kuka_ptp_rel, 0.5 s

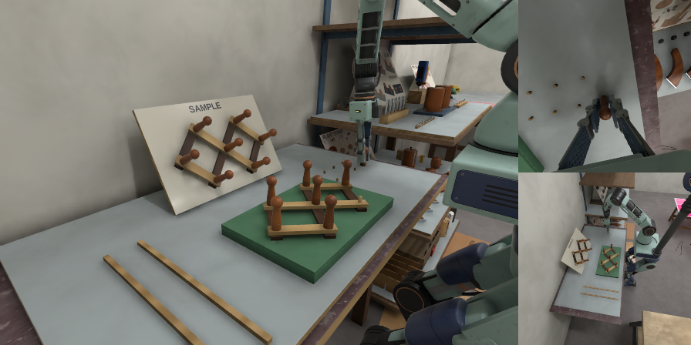R joints -3 48 -42 109 39 45 -62, 406 -237 767, -11 -1 -99, 1 -100 1, 20. Torso joints 291. Base. Camera 25 705 1073, 63 -69 -36, -74 -67 0

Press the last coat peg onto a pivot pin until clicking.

PTP_REL {A1 -1.33, A2 -2.39, A3 -1.73, A4 0.29, A5 -2.05, A6 1.93, A7 1.30}
GRIP(0.1)
